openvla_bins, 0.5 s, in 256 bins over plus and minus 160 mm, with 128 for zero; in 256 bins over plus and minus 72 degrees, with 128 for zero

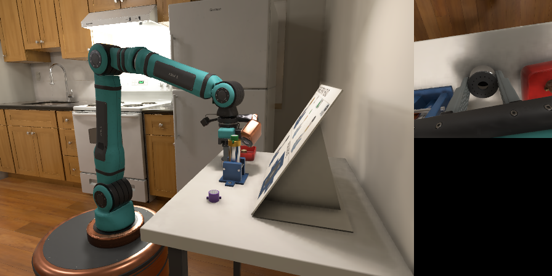R 72 80 857, 2 97 22, 24 -22 95, 45. Camera 285, -2 -98 -22

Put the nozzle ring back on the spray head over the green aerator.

127 109 122 128 125 128 81
